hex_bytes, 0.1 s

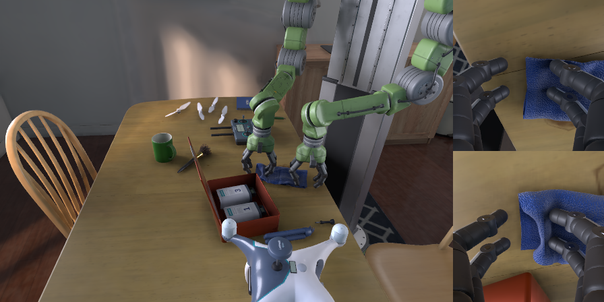R 117 650 881, -2 100 0, 98 2 -18, 45, tips 19 -30 147, 18 31 147, -18 32 146, -18 -31 147. L 277 650 816, 2 100 0, -98 2 20, 45, tips 18 31 146, 18 -31 147, -18 -31 147, -18 31 146. Camera 672, 0 54 84, 100 0 0

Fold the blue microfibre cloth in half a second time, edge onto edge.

7FE8127D77DF7F8800B888008008008008008008007D98008008008008197EE77A800800800A37800800800800800800800800800800800800
